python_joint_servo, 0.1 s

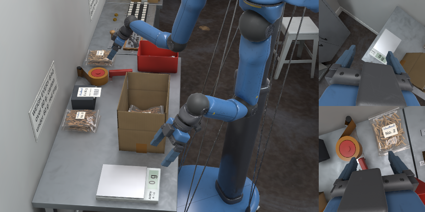R joints 65 10 83 18 -69 -39, 355 -648 928, 44 -24 -87, -49 -87 0, 94. L joints 21 -11 136 11 -92 -16, 440 303 1103, 57 1 -82, 1 -100 0, 94. Torso joints 829. Base. Camera 803 1180 2112, -29 -71 -64, -93 36 2
right.servo_j([1.130, 0.171, 1.454, 0.320, -1.205, -0.674])
right.gripper.move(0.094)
left.servo_j([0.359, -0.184, 2.380, 0.198, -1.614, -0.285])
left.gripper.move(0.094)
torso.move(0.829)
base.move(0.000, 0.000, 0.000)

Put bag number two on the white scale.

right.servo_j([1.127, 0.169, 1.459, 0.318, -1.206, -0.671])
left.servo_j([0.362, -0.182, 2.375, 0.200, -1.613, -0.287])
base.move(-0.015, -0.033, -0.001)
